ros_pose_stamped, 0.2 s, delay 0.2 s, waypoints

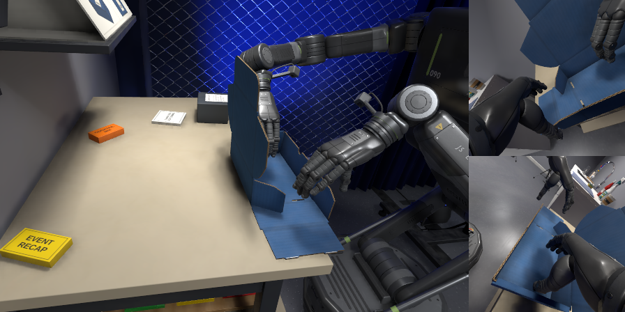R 543 -17 872, -4 2 -100, 1 100 2, 81, tips 15 -1 124, 20 95 125, 4 95 125, -12 95 121, -27 96 106. L 487 201 888, 17 2 -99, -98 -12 -17, 96, tips 15 9 124, 21 -103 125, 4 -103 126, -13 -103 122, -28 -101 104. Base. Camera 780 648 1234, -19 -84 -50, -98 18 8
right_pose: {position: {x: 0.5433, y: -0.0165, z: 0.8723}, orientation: {x: -0.002, y: -1.000, z: -0.008, w: 0.020}}
right_gripper: {position: 0.0814}
right_thumb: {thumb_x: 0.0148, thumb_y: -0.0011, thumb_z: 0.1241}
right_index: {index_x: 0.0205, index_y: 0.0952, index_z: 0.1252}
right_middle: {middle_x: 0.0043, middle_y: 0.0953, middle_z: 0.1251}
right_ring: {ring_x: -0.0124, ring_y: 0.0953, ring_z: 0.1213}
right_little: {little_x: -0.0274, little_y: 0.0964, little_z: 0.1064}
left_pose: {position: {x: 0.4870, y: 0.2009, z: 0.8883}, orientation: {x: -0.745, y: 0.661, z: -0.058, w: 0.062}}
left_gripper: {position: 0.0960}
left_thumb: {thumb_x: 0.0151, thumb_y: 0.0094, thumb_z: 0.1237}
left_index: {index_x: 0.0213, index_y: -0.1034, index_z: 0.1249}
left_middle: {middle_x: 0.0036, middle_y: -0.1027, middle_z: 0.1256}
left_ring: {ring_x: -0.0127, ring_y: -0.1035, ring_z: 0.1216}
left_little: {little_x: -0.0278, little_y: -0.1014, little_z: 0.1039}
base: {forward: 0.0000, left: 0.0000, turn_left: 0.000}

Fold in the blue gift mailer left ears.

right_pose: {position: {x: 0.5440, y: -0.0174, z: 0.8150}, orientation: {x: -0.015, y: -1.000, z: 0.005, w: 0.024}}
right_thumb: {thumb_x: 0.0149, thumb_y: -0.0007, thumb_z: 0.1240}
right_middle: {middle_x: 0.0043, middle_y: 0.0953, middle_z: 0.1253}
right_ring: {ring_x: -0.0123, ring_y: 0.0951, ring_z: 0.1213}
right_little: {little_x: -0.0275, little_y: 0.0965, little_z: 0.1065}
left_pose: {position: {x: 0.4869, y: 0.2008, z: 0.8630}, orientation: {x: -0.746, y: 0.661, z: -0.058, w: 0.059}}
left_thumb: {thumb_x: 0.0156, thumb_y: 0.0104, thumb_z: 0.1233}
left_index: {index_x: 0.0213, index_y: -0.1030, index_z: 0.1250}
left_middle: {middle_x: 0.0036, middle_y: -0.1029, middle_z: 0.1256}
left_ring: {ring_x: -0.0126, ring_y: -0.1032, ring_z: 0.1213}
left_little: {little_x: -0.0280, little_y: -0.1027, little_z: 0.1032}
base: {forward: 0.0000, left: -0.0002, turn_left: 0.000}
